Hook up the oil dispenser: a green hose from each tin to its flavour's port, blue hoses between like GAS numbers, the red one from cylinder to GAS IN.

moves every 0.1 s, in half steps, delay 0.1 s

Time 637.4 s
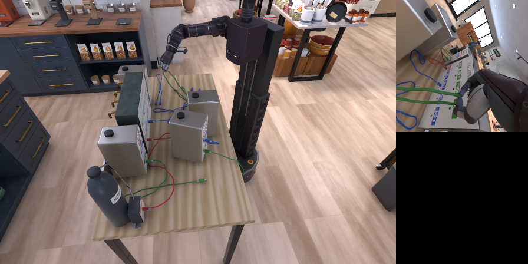C545 R450665537464593494482487403000t514526591i516541592m506537556r492535550l482534545e472642627

B498501499
B492504497
B483508494
B472513490
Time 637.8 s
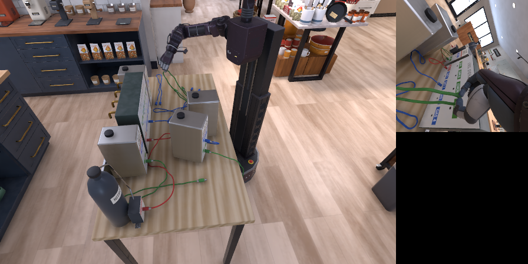C545 R451665537464593494481487403000t514526591i516541592m506537557r492535550l482534546e473642627

B462518486
B454522482
B448525480
B444528479
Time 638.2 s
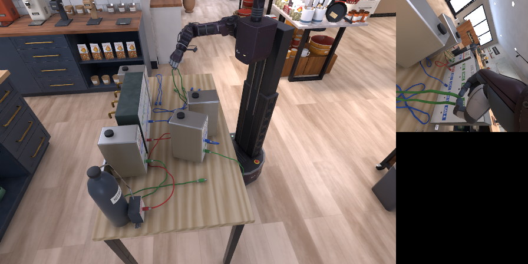C545 R467665544464593495477486404000t514526591i516541592m506537557r492535550l482534546e492642633

B440529478
B440529478
B442528478
B446527479
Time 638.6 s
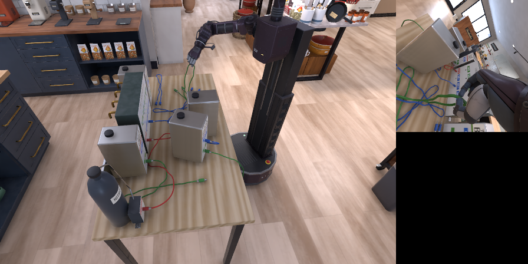C545 R493665553463593498471486405000t514526591i516541592m506537557r492535550l482534546e524642641

B452524482
B458520484
B466516487
B476511491
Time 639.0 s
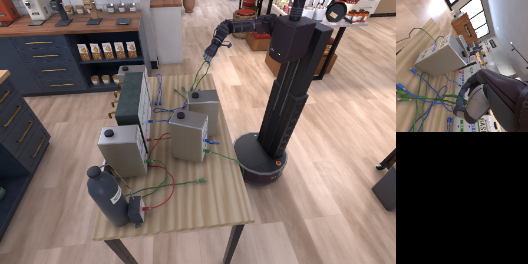C545 R517665560463593500466486407000t514526591i516541592m506537557r492535550l482534546e552642646

B487506495
hold
hold
hold
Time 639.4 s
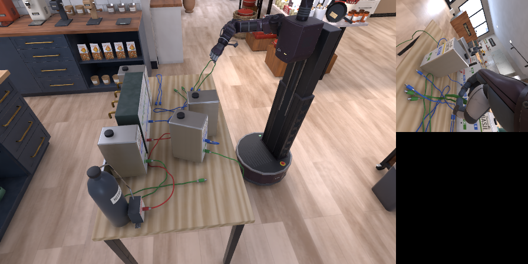C545 R524665563463593501464486408000t514526591i516541592m506537557r492535550l482534546e561642647

hold
hold
hold
hold
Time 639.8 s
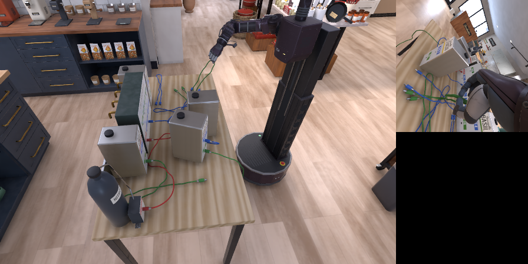C545 R523665562463593501464486408000t514526591i516541592m506537557r492535550l482534546e560642647

hold
R500492498500498500500
R502482498500496502500
R500468498499494504500
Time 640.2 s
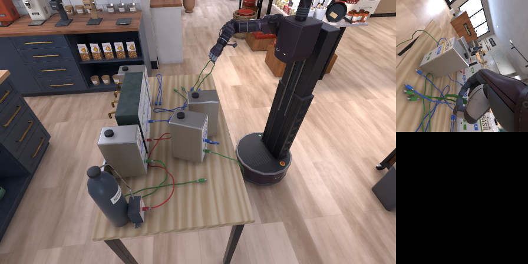C545 R523665562463593500465487407000t514526591i516541592m506537557r492535550l482534546e560642647

R500456500499490506500
R498444500498486509500
R498438500498482511500
R496432501496478513500
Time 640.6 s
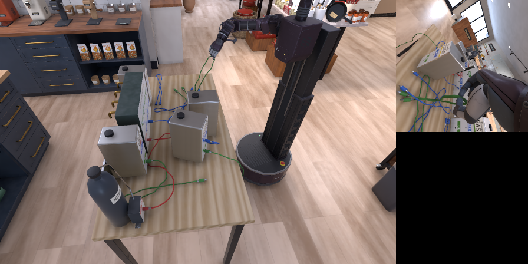C545 R522656562460591497472484405000t514526591i516541592m506537557r492535550l482534546e560639648

R498432500496476513500
R498432502496476513500
R499434504496476513500
R499432506496476513500
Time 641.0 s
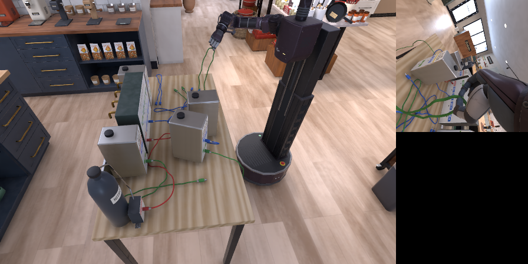C545 R521643563453587488488480403000t514526591i516541592m506537557r492535550l482534546e560634649

R499434506498476513500
R500440508498478513500
R502450508498480511500
R501462506497486507500
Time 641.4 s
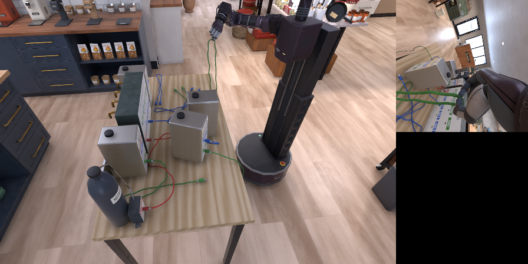C545 R520630564448583478507478403000t515526591i516541592m506537557r492535550l482534546e560629650

R503474504499492504500t500505498
Rt500506498m500500499
R504496497500498502500i501494496r499500499l500500499
Rt500507497i501493496m500500498r499501498l500500498
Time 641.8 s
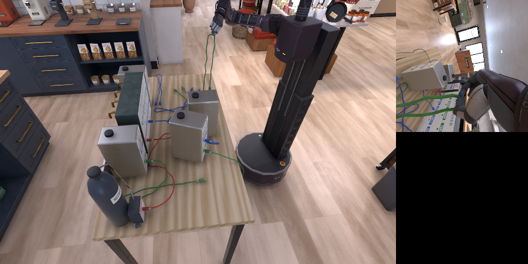C545 R520624565447580473514478404000t515526591i516541592m506537557r492535550l482534546e560628650

Ri501493495m500500498
Rm500500498r500501498l500501498
Rm500501498
Rt501507497
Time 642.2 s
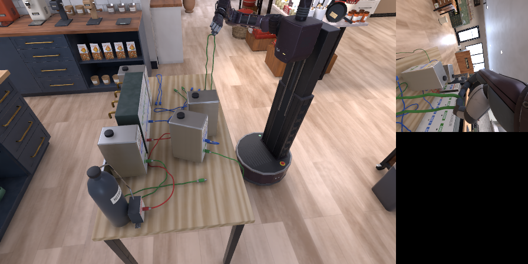C545 R520624565447580473515478404000t515526591i517541592m506537554r491536548l482534544e560628650

hold
R504500497r500500499
hold
hold
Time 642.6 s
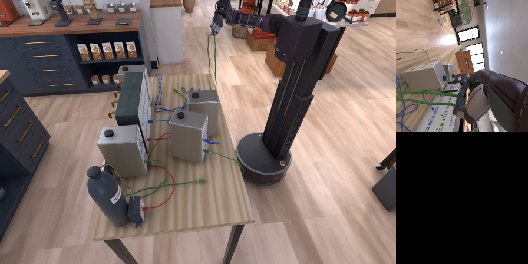C545 R520624565447580473515478404001t515526591i517541592m506538553r491536548l482535543e560628650

hold
hold
hold
hold
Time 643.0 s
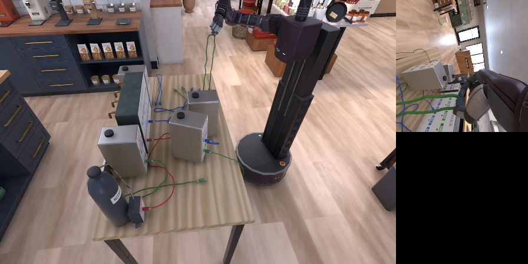C545 R520624565447580473515478404001t515526591i517541592m506538553r491536547l482535543e560628650

hold
hold
hold
hold
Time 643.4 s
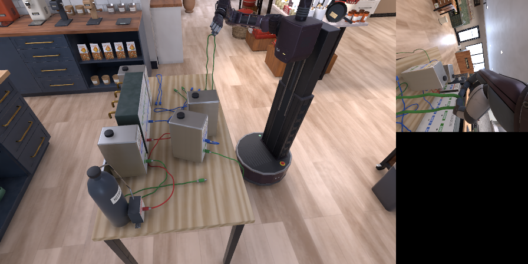C545 R520624565447580473515478404001t515526591i517541592m506538553r491536547l482535543e560628650

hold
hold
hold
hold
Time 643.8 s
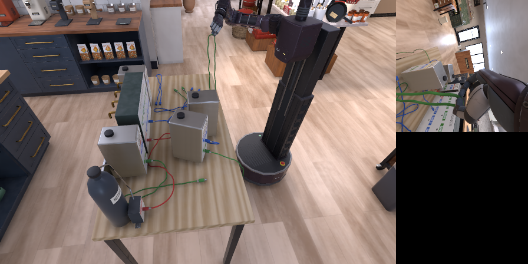C545 R520624565447580473515478404001t515526591i517541592m506538553r491536547l482535543e560628650

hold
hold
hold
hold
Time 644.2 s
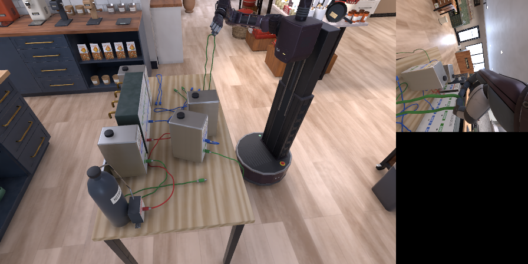C545 R520624565447580473515478404001t515526591i517541592m506538553r491536547l482535543e560628650

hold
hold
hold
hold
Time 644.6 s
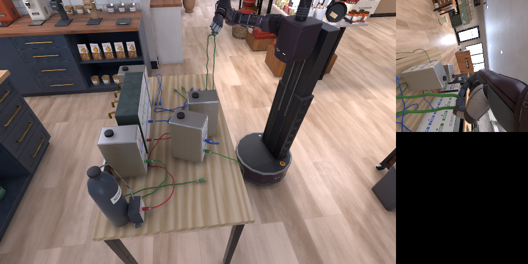C545 R520624565447580473515478404001t515526591i517541592m506538553r491536547l482535543e560628650

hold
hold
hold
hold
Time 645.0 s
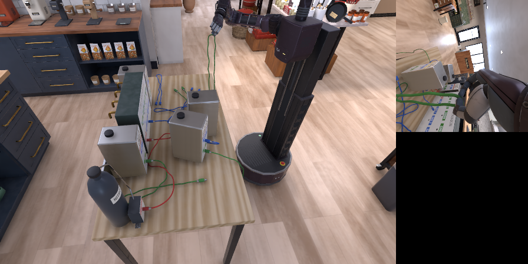C545 R520624565447580473515478404001t515526591i517541592m506538553r491536547l482535543e560628650

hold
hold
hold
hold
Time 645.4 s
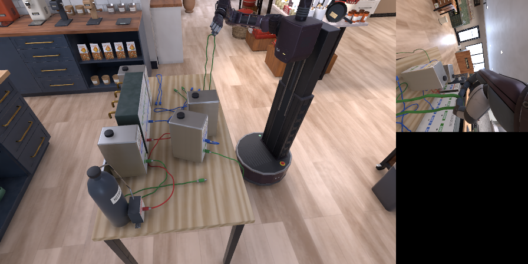C545 R520624565447580473515478404001t515526591i517541592m506538553r491536547l482535543e560628650

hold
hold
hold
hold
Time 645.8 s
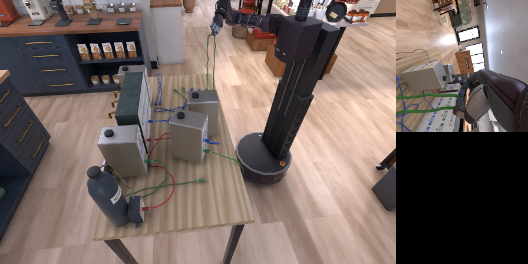C545 R520624565447580473515478404001t515526591i517541592m506538553r491536547l482535543e560628650

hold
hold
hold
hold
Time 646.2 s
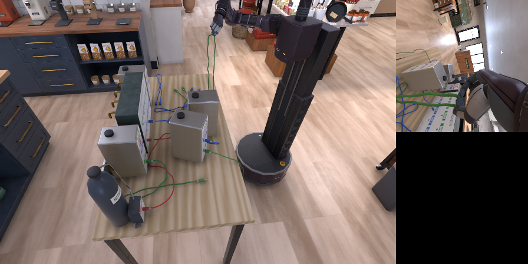C545 R520624565447580473515478404001t515526591i517541592m506538553r491536547l482535543e560628650

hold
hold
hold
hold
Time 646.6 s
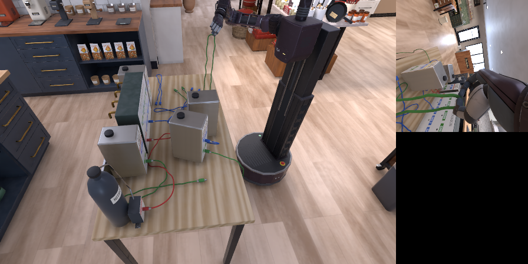C545 R520624565447580473515478404001t515526591i517541592m506538553r491536547l482535543e560628650

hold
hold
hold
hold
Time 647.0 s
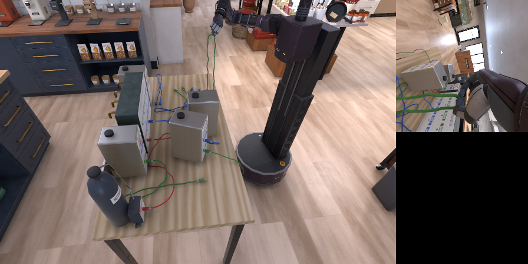C545 R520624565447580473515478404001t515526591i517541592m506538553r491536547l482535543e560628650

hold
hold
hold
R503500507
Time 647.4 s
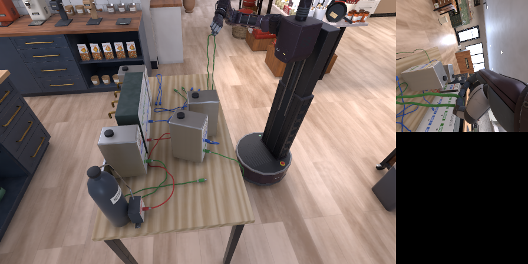C545 R520624565447580473515478404001t515526591i517541592m506538553r491536547l482535543e560628650

R503502518498498498500
R507508535
R507514548495496497500
R507528549495498497500
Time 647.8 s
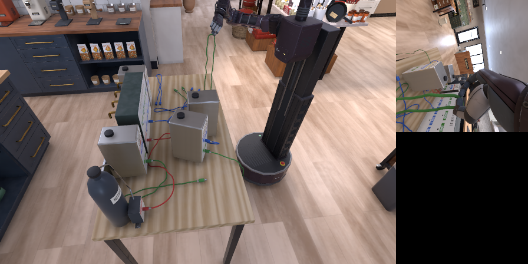C545 R520625569447580472516477404001t515526591i517541592m506538553r491536547l482535543e562629654

R505540546495498497500
R502552542499502494500
R500556541502506491500
R497556547504512489500
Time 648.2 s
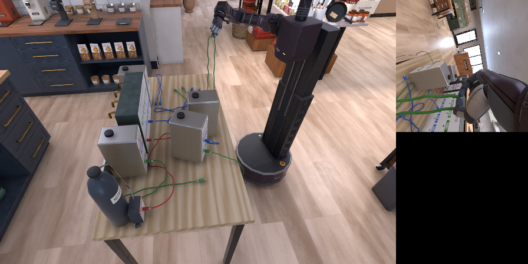C545 R521633579450581469516473405001t515526591i517541592m506538553r491536547l482535543e571630663

R494552556506514487500
R494546566506514487500
R493542569506514487500i501494496
R493544569508516486500t500505498i500495497m500500501r500500501l501500501
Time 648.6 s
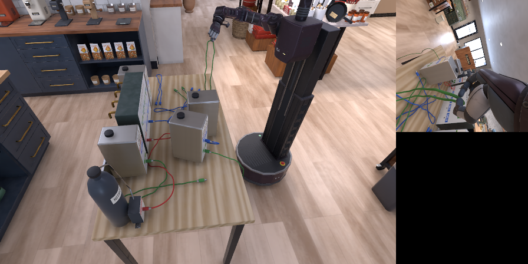C545 R520644590455586475505475403001t515526591i517541592m506538553r491536547l482535543e580628670

R492548567507516484500m500499502r500500502l501499502
R492552565507514484500m500499503r500499503
R492552563508514486500i499496497l500499502
R491554561508514486500m500500502
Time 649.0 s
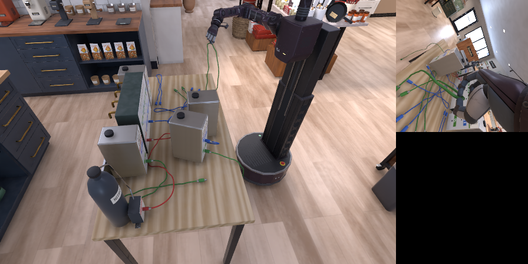C545 R518654605461591484493479402000t514526591i519540592m506537555r492535549l482534544e587623674

R493556560510514486500r500500501
R493558558509514484500
R492558556509514484500
R492560556510512486500
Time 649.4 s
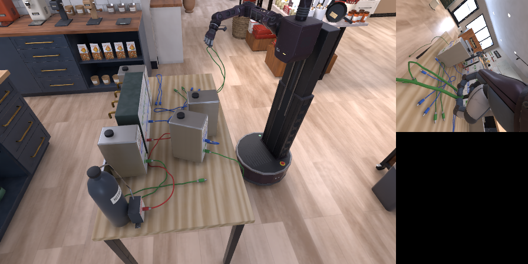C545 R517665618470595492482486403000t514526591i520540592m506537557r492535550l482534546e590621676

R492560556510512486500
R494562556510512486500
R494560554508512488500
R494562554509512492500
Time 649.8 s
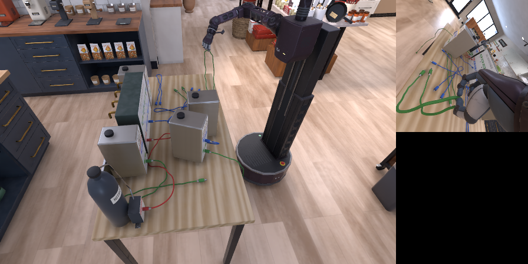C545 R516678630479598500472494404000t514526591i520540592m506537557r492535551l482534546e589623676

R494562552509512494500
R496564552511514496500
R494564552512516498500
R494566554512520500500
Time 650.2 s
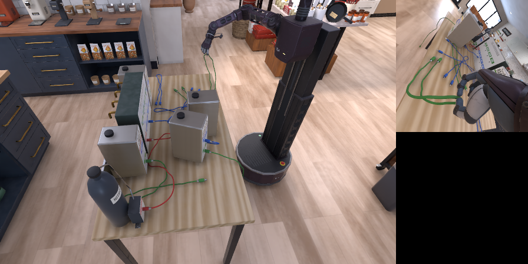C545 R514691642485599507464501407000t514526591i520540592m506537557r492535551l482534546e588626675

R494564552512522500500t501506498
R495564550512522500500i498495497m500500499r500500499l500500499
R495566550514522497500t501507497i498495496m500500498r500500498
R495566548514522497500i499494496l500501498
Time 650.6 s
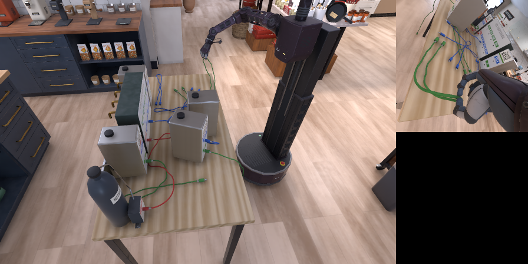C545 R513704653488598517451508413000t514526591i519541592m506537557r492535550l482534545e587630674

R495566548514522497500i502493495m500500498r500501498
R494562544512522498500m500500498e482532483
R494558542510520498500
R495552538510518498500m500501499r500501499l500500499
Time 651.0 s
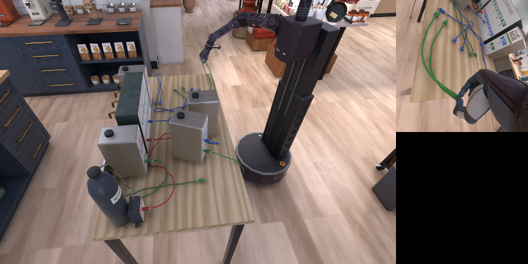C545 R512718664493596526439517423000t514526591i516541592m506537554r492536548l482535544e584637671

R496550533510516498500
R496546531510516498500
R496544531510516498500
R497540527508514498500
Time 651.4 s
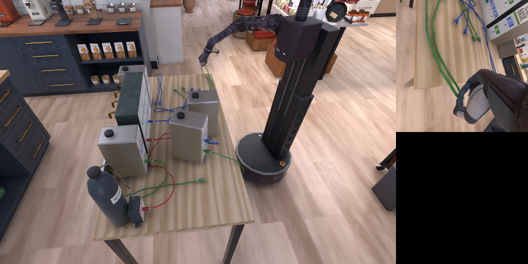C545 R511729672499595533430522432001t514526591i516541592m506538553r492537547l481535543e581644667

R498534523506512499500
R499524516506508499500
R500514510
R501506504502502502500t501505498i501495497m500499501r500499501l501500501
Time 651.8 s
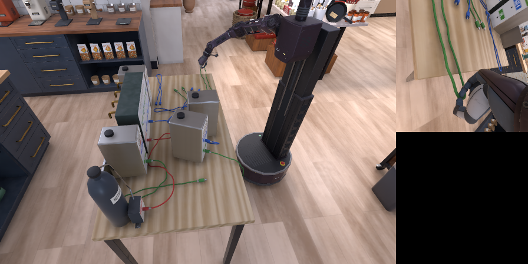C545 R510736677503593536425526439001t514526591i516541592m506538553r492537547l481535543e578651662

Rm500499502r500499502l501500502
Rm500499503l501499502
R502498498502500500500r500499502l500499502
hold
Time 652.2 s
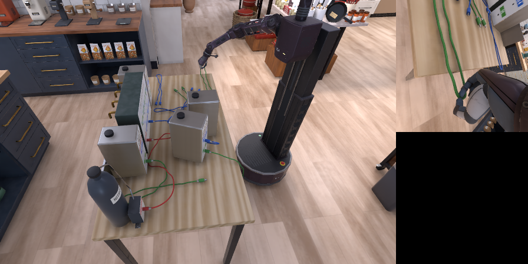C545 R510737678503593537424526440000t514526591i516541592m506537555r492536549l482534544e578652661

Rm500500501l500500501
Rr500500501
hold
hold
R501496496
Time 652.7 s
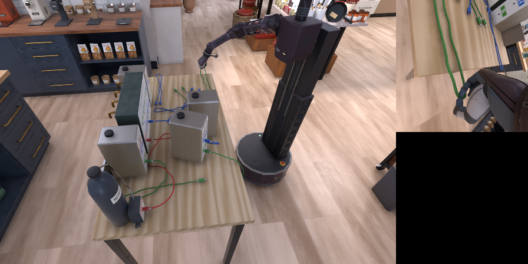C545 R510737678503593538424527440000t514526591i516541592m506537557r492535551l482534546e577652661

hold
R502496498
hold
hold
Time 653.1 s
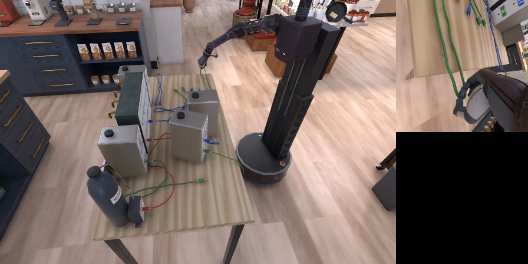C545 R510737678503593538424527440000t514526591i516541592m506537557r492535551l482534546e578652661

hold
Rt500502500i500498499m500500501l500500501
Rt500493505i498512505m500500503r500500502l501499502
Rt499482507i497529508m500500502l501499503
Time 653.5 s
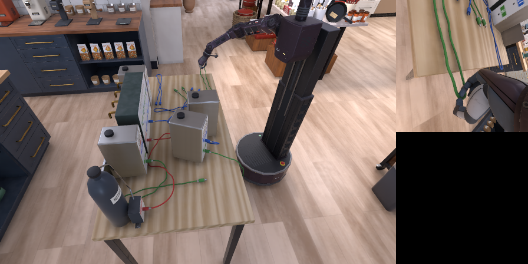C545 R510737678503593538424527440001t514526591i516541592m506537557r492535551l482534546e578652661

Rt499479507i497534507m499500502
Rt499482503m499500504r500500502
Rl500500502
R502492498
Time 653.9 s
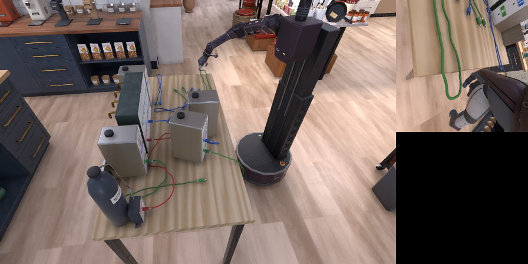C545 R510737678503593538424527440039t513505599i513575600m505537561r492535553l483533549e578652661

R502478498498498500500r500499501
R499462496498496500500
R499446496498496502500
R500440490496494503500r500500501
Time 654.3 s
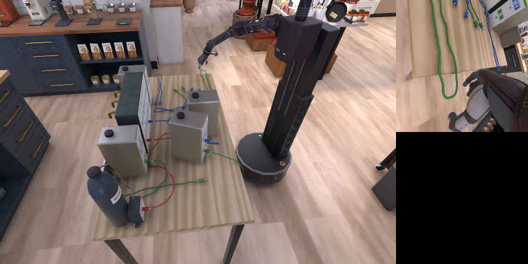C545 R510732678502593537425526439042t513502598i513576600m505537563r492534555l482533550e578649663

R499436484496492503500r500500501
R497438476496490503500
R496442470496490503500
R496444466496490503500
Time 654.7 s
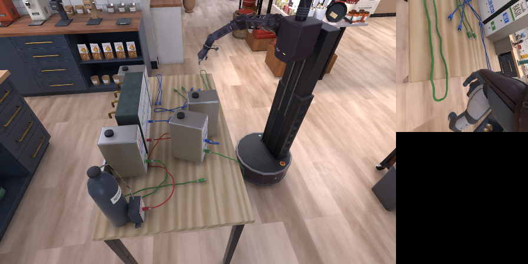C545 R509720674498594535429523434042t513502598i513576600m505537563r492534556l482533550e582640669

R493444463496490501500
R496452466496492501500
R497462472496494501500
R499476482
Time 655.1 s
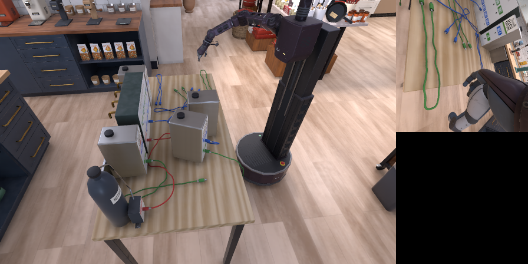C545 R508710668494594533433521429042t513502598i513576600m505537563r492534556l482533550e584634671

R500488490498498500500
hold
hold
hold
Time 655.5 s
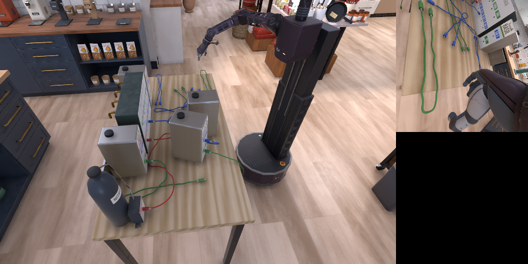C545 R507707666494595531433520428042t513502598i513576600m505537563r492534556l482533550e584633672

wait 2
B505497502
B515493505
B526488509
B535483513
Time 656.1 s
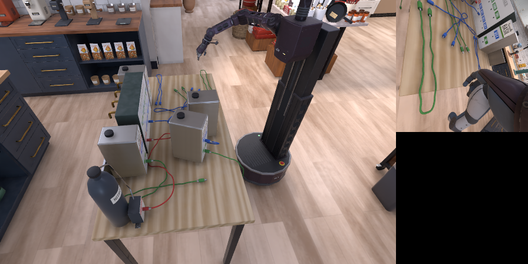C545 R505707666493595531434519428042t513502598i513576600m505537563r492534556l482533550e580633672

B543479516
B550477518
B556474520
B558473520
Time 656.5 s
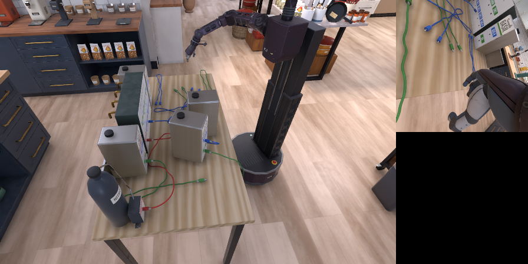C545 R480707660492595531437519425042t513502598i513576600m505537563r492534556l482533550e556633669

B561472521
B560472521
B557473521
R502498498 B552475519
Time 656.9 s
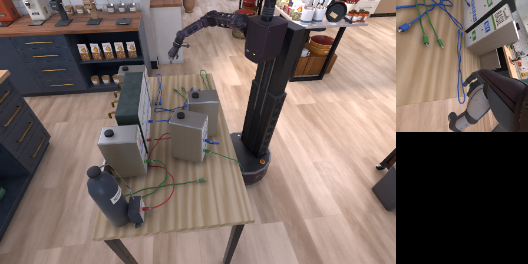C545 R447708651490595530442520421042t513502598i513576600m505537563r492534556l482533550e522633665

B546478517
B538482514
R508494498500500502500 B530486511
B520491507
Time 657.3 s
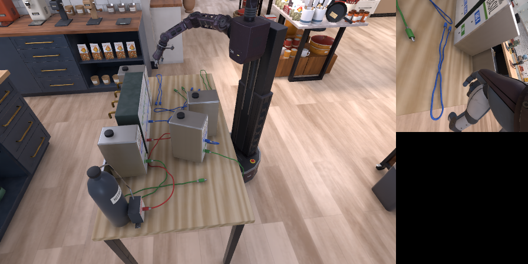C545 R420708641489595530446520418042t513502598i513576600m505537563r492534556l482533550e495633660

B509496503
hold
hold
hold
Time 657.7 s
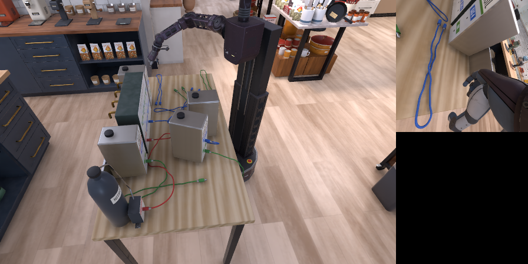C545 R414708639488595530447520417042t513502598i513576600m505537563r492534556l482533550e489632658

hold
hold
hold
hold
